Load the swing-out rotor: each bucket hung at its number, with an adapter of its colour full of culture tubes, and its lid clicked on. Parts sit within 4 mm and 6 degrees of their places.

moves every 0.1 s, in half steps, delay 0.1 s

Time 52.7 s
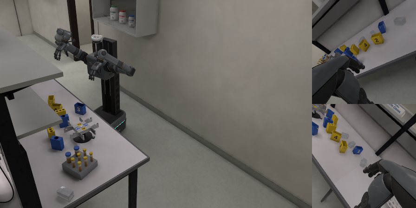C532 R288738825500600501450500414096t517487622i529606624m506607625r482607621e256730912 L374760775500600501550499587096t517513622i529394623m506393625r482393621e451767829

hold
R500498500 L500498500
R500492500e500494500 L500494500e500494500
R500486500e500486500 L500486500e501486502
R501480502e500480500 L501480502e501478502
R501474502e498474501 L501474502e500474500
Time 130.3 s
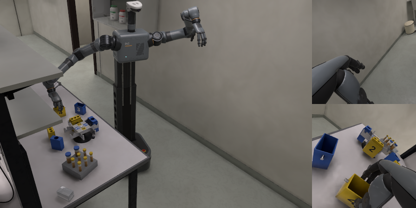C532 R319788680499600501565501424044t517517623i526578624m506577624r487540566e347703762 L583645707500600501455499589096t517513622i529394623m506393625r482393621e581652801

R500504500t502529494i499486498m500487497
Rt502527493i499487498m500486496r500500497
Rt502528493i499486498m500485497r500500497
Rt502525494i499487498m500487497r500500497
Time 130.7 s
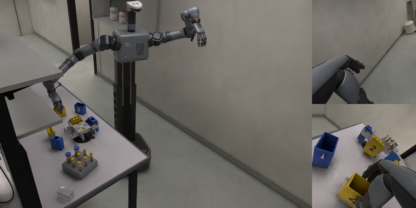C532 R319788680499600500565501424040t516519623i526576624m506576624r487540562e347704761 L583645707500600501455499589096t517513622i529394623m506393625r482393621e581652801

Rt503523495i499488498m500488497r500500497
R500498500t502519496i499491499m500491498r500500497
R500482500t502516497i499493499m500492498
R501458497t502515497i500493499m500493498r500501498
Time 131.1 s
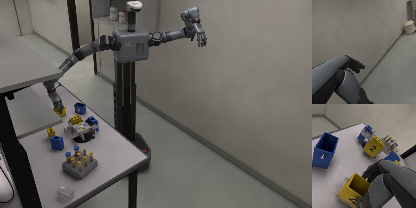C532 R319786680499600501565501424041t517519623i526576625m506576624r487541559e347703762 L583645707500600501455499589096t517513622i529394623m506393625r482393621e581652801

R508424491t502513498i500494499r500501498
R521398479t501512498
R540396460500498500500r500501499e496484514
R558408442t501513498m500494499
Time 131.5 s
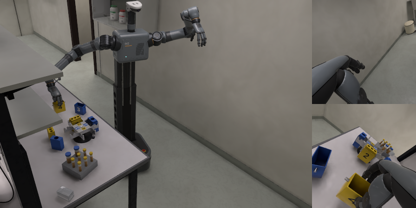C532 R324768675499600501565501424041t517518623i526576625m506576624r487542557e345697767 L583645708500600501455499589096t517513622i529394623m506393625r482393621e581652801

R571428424t501514498r500501499
R578446415500498500500
R585466411
R587478408499498498500
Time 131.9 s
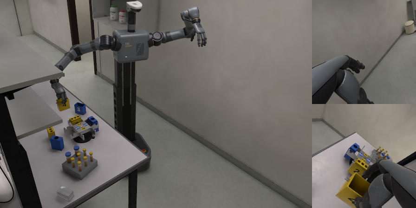C532 R341756657499600501566502425041t517519624i526577625m506577625r486543556e342695759 L583645707500600501455499589096t517513622i529394623m506393625r482393621e581652801

R589486410
R591492409498498501500e496500420
R591496409498498501500e501500414
R589498408498498501500e508504410
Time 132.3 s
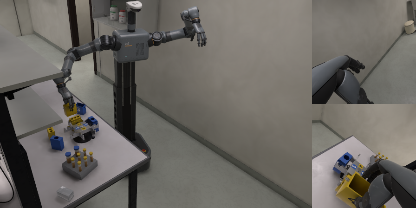C532 R361754637499600501567501426041t517519624i526577625m506577625r486543556e342696741 L583645707500600501455499589096t517513622i529394623m506393625r482393621e581652801

R589500408e515506405
R589502408497498499500
R591502407497498499500
R591504409t501512498m500493498
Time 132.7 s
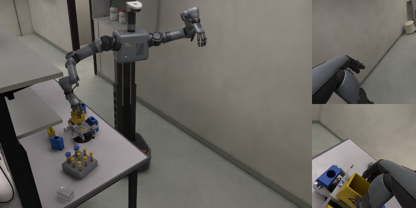C532 R380755616499600501568501427041t517519624i526577625m506577625r486543556e347698719 L583645707500600501455499589096t517513622i529394623m506393625r482393621e581652801

R585506415498498501500
R577508424
R556512445
R536514468
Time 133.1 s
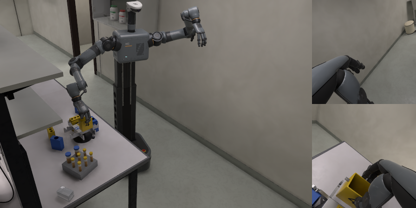C532 R396757600499600501569501427041t517519624i526576625m506576624r486543556e358702702 L584645707500600501455499589096t517513622i529394623m506393625r482393621e581652801

R515510487
hold
hold
hold
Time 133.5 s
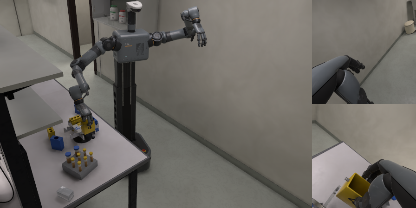C532 R398758598499600500569501427041t517519624i526576625m506576624r486543556e360703700 L583645707500600501455499589096t517513622i529394623m506393625r482393621e581652801

R497502505502498499500
R494506508
R494516506t500513497
R497528503
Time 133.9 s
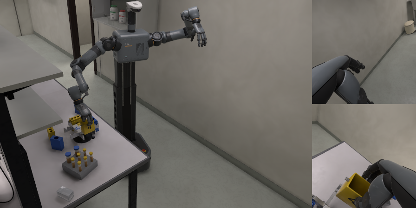C532 R397760599499600501569501428041t517519624i526576625m506576624r486543556e360703701 L584645707500600501455499589096t517513622i529394623m506393625r482393621e581652800

R499540503
R501548502t501515497i500493499m500492498
R502552499t501516497
R502552499
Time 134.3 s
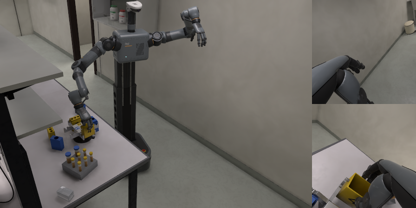C532 R397772599499600501569501428041t516519623i526576625m506576624r486543556e363707701 L583645707500600501455499589096t517513622i529394623m506393625r482393621e581652801

R501550502500500500500
R499548503
R501532502
R501516502
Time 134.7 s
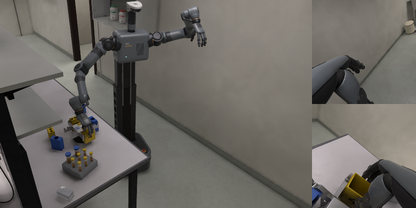C532 R397781599499600501569501428041t516519623i526576625m506576624r486543556e367711700 L583645707500600501455499589096t517513622i529394623m506393625r482393621e581652801

R501508502
hold
hold
hold
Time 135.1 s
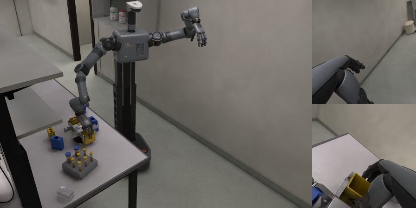C532 R397782599499600501569501428041t516519623i526576625m506576624r486543556e368711699 L583645707500600501455499589096t517513622i529394623m506393625r482393621e581652801

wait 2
R499502503t501508499i500496500m500496499
Rt500499500i500499500m500499500
Ri500501500m500501500
R500498500t500499500i500502500m500502500
R500488500t500498500i500502500m500502500
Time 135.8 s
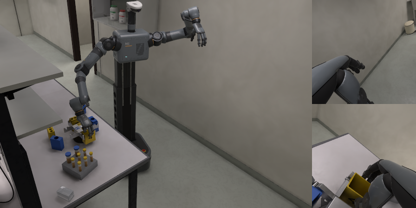C532 R397782599499600501569501428045t517517623i526578625m506578625r486543556e368711700 L584645707500600501455499589096t517513622i529394623m506393625r482393621e581652801

R500472500t500497500i500503500m500503500
R498456501t500495500i500503500m500503500r500499504
R500446500r500499505
R500452500r500500506
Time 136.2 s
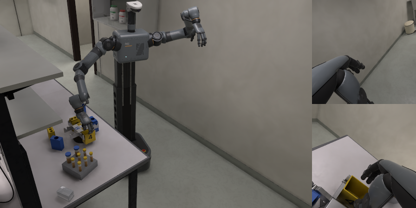C532 R397773599499600501569501428052t517513623i527581625m506581625r487542559e364708701 L583645707500600501455499589096t517513622i529394623m506393625r482393621e581652800

R500468500r500499505
R500486500r500499505
hold
hold
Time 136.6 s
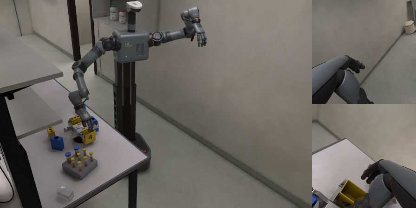C532 R397769599499600501569501428053t517512623i527582625m506582625r487541566e363707701 L583645707500600501455499589096t517513622i529394623m506393625r482393621e581652801

B502500503
B509500513
B518500527
R507502496 L507504496 B528501542
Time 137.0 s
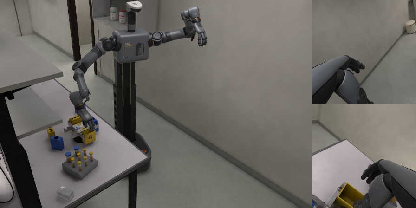C532 R404769595500600501572501430053t517512623i527582625m506582625r487541566e368707694 L586644710500600501452500588096t517513622i529394623m506393625r482393621e582652802

R512502492 B536502553
R512502492 L514506491 B543503562
B547503567
R504500501 L505500503 B550503571
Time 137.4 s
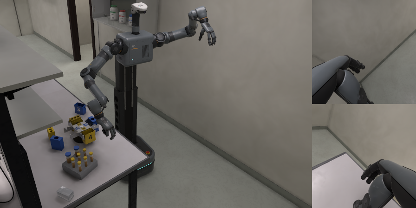C532 R451769573499600501583501445053t517512623i527582625m506582625r487541566e395707665 L609645719499600501437499577096t517513622i529394623m506393625r482393621e585652810

Rr500499501 B551504572
B550504572
L501500504 B547503567
B543503559
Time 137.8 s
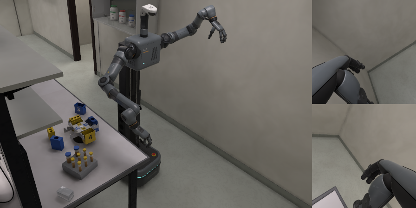C532 R515769558499600501594502467053t517512623i527582625m506582625r487540567e434707636 L633645739499600501420499560096t517513622i529394623m506393625r482393621e588652820

B537502551
R494498502 B529502540
L490496503 B520501527
B510501514
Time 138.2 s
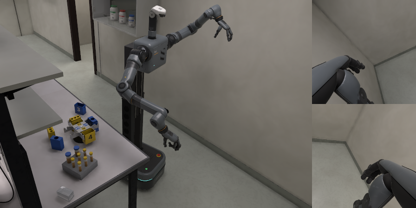C532 R547769557498600501597502478053t517512623i527582625m506582625r487540567e461707624 L644646750499600500414499550096t517513622i529394623m506393625r482393621e589652826

R488496502 L487494500 B504501501
B504501490
B508501480
B512500469
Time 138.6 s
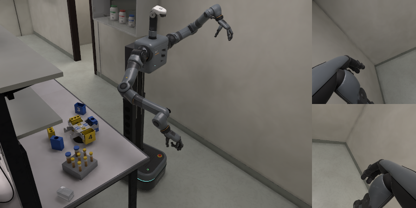C532 R541769555499600500597501475053t517512623i527582625m506582625r487540567e460707623 L643644745500600500415500553096t517513622i529394623m506393625r482393621e593652823

R505504494 L512506492 B517500458
L510506491 B521500448
B524499440
R495502497 B526499430
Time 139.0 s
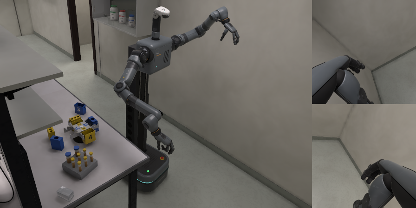C532 R524769545499600501593502462053t517512623i527582625m506582625r487540567e451707624 L651646719499600501423499564096t517513622i529394623m506393625r482393621e610652803

B529498424
L495498497 B531498420
B532497417
B533497416
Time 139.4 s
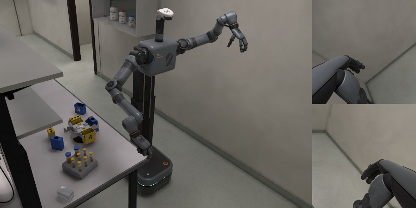C532 R488769535499600501582501442053t517512623i527582625m506582625r487540567e436707628 L652645676499600501439499579096t517513622i529394623m506393625r482393621e632652766

R499500498 B534497416
L497498499 B533497419
B531497422
B530497427
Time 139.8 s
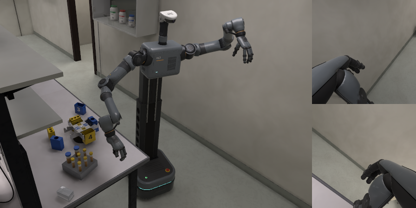C532 R450769533499600501565502424053t517512623i527582625m506582625r487540567e422707636 L643646629499600501460499592096t517513622i529394623m506393625r482393621e646652722

B528497433
R501498502 B525498441
R503498501 B521498450
L502498506 B518498459
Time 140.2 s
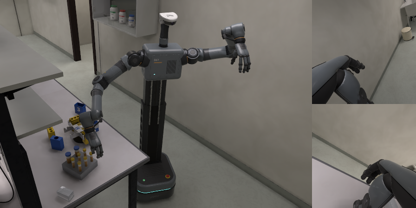C532 R421769537500600501550501413053t517512623i527582625m506582625r487540567e413707644 L628645596500600501478499598096t517513622i529394623m506393625r482393621e649652687

R503498503 B514499468
L500498508 B510499479
B505499489
R503496501 L504500507
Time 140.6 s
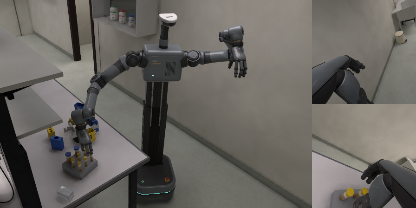C532 R410769541500600501543501410053t517512623i527582625m506582625r487540567e410707648 L621645584500600501486499599096t517513622i529394623m506393625r482393621e648652674

hold
R503498503
hold
hold
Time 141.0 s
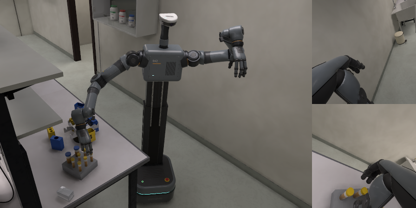C532 R411769541500600501543501410053t517512623i527582625m506582625r487540567e410707648 L622645585500600501485499599096t517513622i529394623m506393625r482393621e648652674

hold
hold
hold
hold
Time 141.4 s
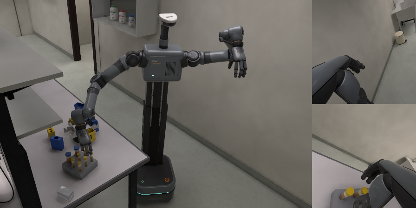C532 R411769541500600501543501410053t517512623i527582625m506582625r487540567e410707648 L622645585500600501486499599096t517513622i529394623m506393625r482393621e648652674

hold
R509498508498496501500t500501500 B500500500
R517496514497492499500t501507500i500497500m500497500r500500499
R518496517497490499500t500503500i500498500m500498500
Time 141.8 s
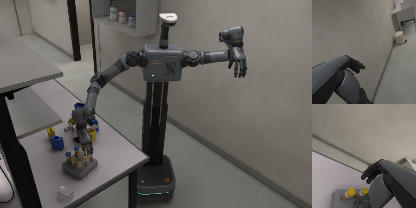C532 R413769542500600500546500411051t517514623i527581625m506581625r487540567e410707650 L622645585500600501486499599096t517513622i529394623m506393625r482393621e648652674

R516498518497492499500t500505500i500497500m500497500
R510500512498496501500t500499500m500499500
Ri500499500r500500501
hold
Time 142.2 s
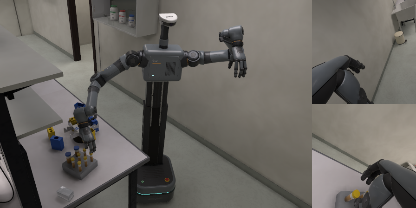C532 R415768545499600499549499413046t517516623i526579625m506579625r487540566e409707652 L622645585500600501486499599096t517513622i529394623m506393625r482393621e648652674

hold
hold
R499514498t500502500i500497500m500497500
R499530498502500499500t500508500i499491500m500492500
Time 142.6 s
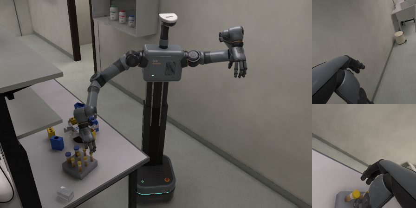C532 R415770544500600499549499413046t517515623i526578625m506578625r487540567e409707652 L622645585500600501486499599096t517513622i529394623m506393625r482393621e648652674

R500540500t500512500i499488500m500488500
R500540500t500511500i499487500m500488500
R500532500t500510500m500489500
R500518500t500508500i499494500m500495500
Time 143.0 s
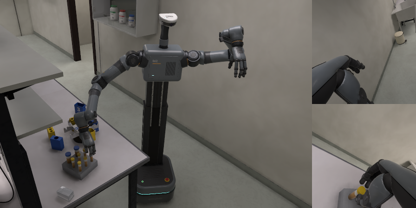C532 R415778544500600500549500413019t517528623i525563625m506564625r487540567e412710650 L622645585500600501486499599096t517513622i529394623m506393625r482393621e648652674

R500508500t500502500m500496500
Rt500503499i500497499m500497499r500500499
Rt501513496i499492497m500492497r500500497
R500502500t502522492i499489496m500489495
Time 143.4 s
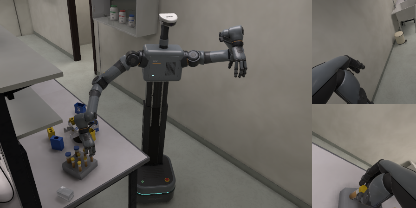C532 R415779544500600500549500413014t517530623i525560624m506561625r487540566e412711650 L622645585500600501486499599096t517513622i529394623m506393625r482393621e648652674

Rt502520493i499491497m500491496r500500497
Ri499490497m500490496r500500497
R500498500t502517494r500500497
R500482500t502516495i499491497m500491496r500500497
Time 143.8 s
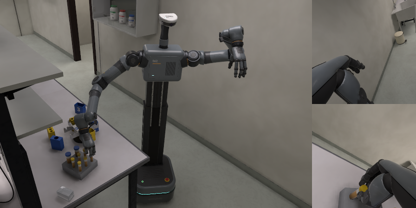C532 R415779544500600500549500413012t517532623i525560625m506560624r487540562e412711650 L622645585500600501486499599096t517513622i529394623m506393625r482393621e648652674

R498460501t502515495r500500497
R498428501t502514496i499492498m500492497
R498404507499504498500t501513496i499493498r500501498
R491394526499510498500m500493497r500501498
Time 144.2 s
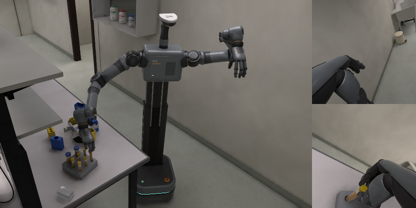C532 R414764544500600499548499412012t517531623i525560625m506560625r487540559e408706653 L622645585500600501486499599096t517513622i529394623m506393625r482393621e648652674

R482398550500516500500t501512497i500494498
R474420577500520500500t501511497m500494497r500501499
R466448600502524499500t501511497
R460474613502528499500t501511497i500495498m500495498r500502499
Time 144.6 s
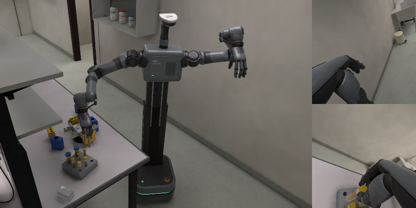C532 R409747560500600499535499406013t517531623i525559625m506560624r487542557e400697672 L622645585500600501486499599096t517513622i529394623m506393625r482393621e648652674

R456490616502528499500
R450498616502530499500
R443502614502532499500
R438504611500532500500t502512496i500494498m500493497
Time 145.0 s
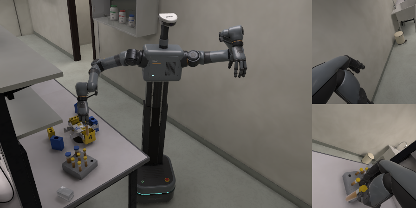C532 R399745585500600499513499401013t517531623i525560624m506560624r486543556e404696698 L622645585500600501486499599096t517513622i529394623m506393625r482393621e648652674

R433502609500530500500
R428502606502530499500e558526578
R428504604502530499500t501514496i499493498e571552560
R425504603502528499500t501516496i499492498m500492497e569548546
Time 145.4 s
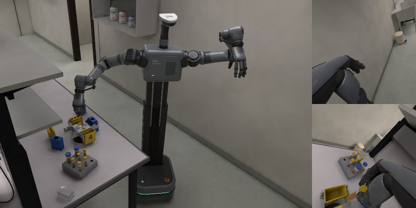C532 R382745611500600499487499401012t517531623i525560625m506560624r486543556e417702716 L622645585500600501486499599096t517513622i529394623m506393625r482393621e648652674

R424504599503524501500t501516495e559534534
R428504591503520501500e548532519
R435504581502516499500t502514496i499493497e536528510
R452504561502510499500t502512497m500493497e519512507
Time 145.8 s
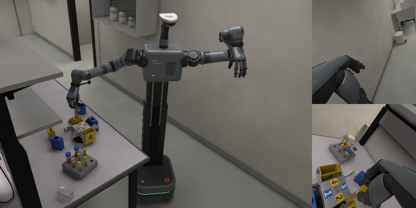C532 R368745629500600499474499403012t517531623i525560625m506560625r486543556e428709721 L622645585500600501486499599096t517513622i529394623m506393625r482393621e648652674

R469502537500506500500t501511497i500494498
R484502517t501511497m500494497
R495500506t501507498i500497499m500496498
hold
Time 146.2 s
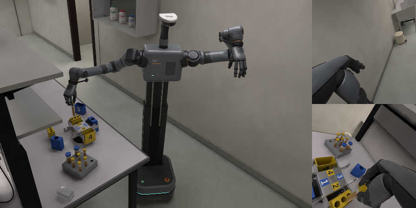C532 R364746634500600499472499404013t517530623i525560625m506560624r486543556e429709722 L622645585500600501486499599096t517513622i529394623m506393625r482393621e648652674

R502500499502500499500
Rt501509498i500496499
Rt501510497m500495498
R504500499i500495498
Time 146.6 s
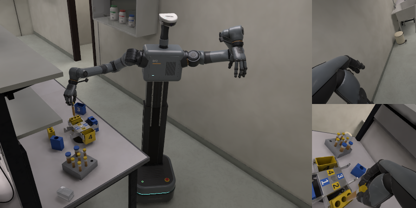C532 R364746634500600500472500404013t517531623i525560625m506560624r486543556e429709722 L622645585500600501486499599096t517513622i529394623m506393625r482393621e648652674

R508502498498500501500
R508506498
R508508498t501511497m500494498
R504518499t501512497i500494499
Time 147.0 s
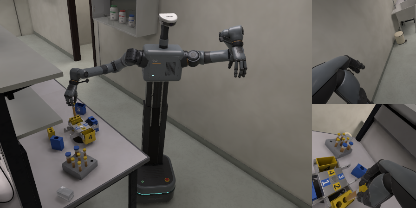C532 R366747633500600499472499404013t517531623i525560624m506560624r486543556e430709723 L622645585500600501486499599096t517513622i529394623m506393625r482393621e648652674

R502532499
R500546500
R500554500t501511497
R500556500t501510497i500495498
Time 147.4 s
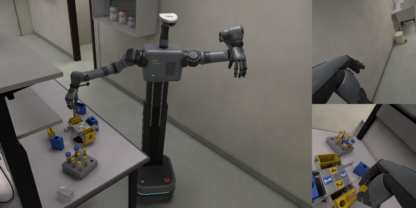C532 R366758633500600499472499404013t517531623i525560625m506560625r486543556e432712722 L622645585500600501486499599096t517513622i529394623m506393625r482393621e648652674

R500556500t500509498m500495498
R500556500t500508498
R500552500i500496499
R501536502
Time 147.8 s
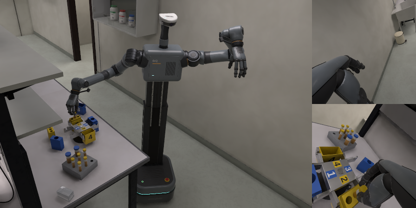C532 R366769633500600499472499404013t516530623i525560625m506560625r486543556e434716719 L622645585500600501486499599096t517513622i529394623m506393625r482393621e648652674

R500520500
R500508500t501508498
hold
Rt501510498
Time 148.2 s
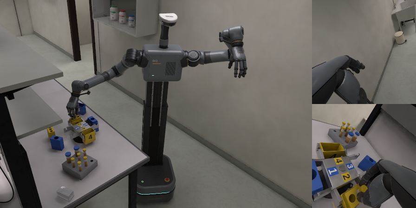C532 R366771633500600499472499404013t517530623i525560625m506560625r486543556e434716719 L622645585500600501486499599096t517513622i529394623m506393625r482393621e648652674

Rt501511497i500495498m500494497
Rt501509498i500496499m500495498
R500504500t500503500i500499500m500498500
Rt500499500i500501500m500501500
Rt500499500i500501500m500501500
R501500502t500498500i500502500m500502500
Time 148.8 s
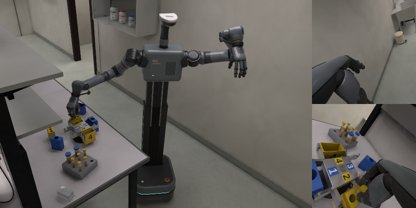C532 R366771633500600499472499404016t516529624i525561625m506561625r486543556e434716719 L622645585500600501486499599096t517513622i529394623m506393625r482393621e648652674

R498482501t500498500i500503500m500503500
R497464503t500495500i501508500m500507500r500499502
R489454524t500490500i501512500m500512500r500499505
R476454551500502500500t500485500i501516500m500515500r500499505
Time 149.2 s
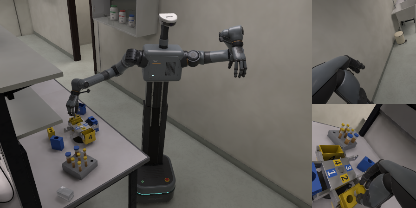C532 R365765635500600499472499404029t516523624i526569625m506569625r487542559e434714721 L622645585500600501486499599096t517513622i529394623m506393625r482393621e648652674

R462468581t500483500i502517500m500516500r500499505
R455484604500504500500t500482500i502517500m500517500r500499505e520496519
R458496616t500489500r500499504e529508514
R469502616500504500500r500499503e534514508
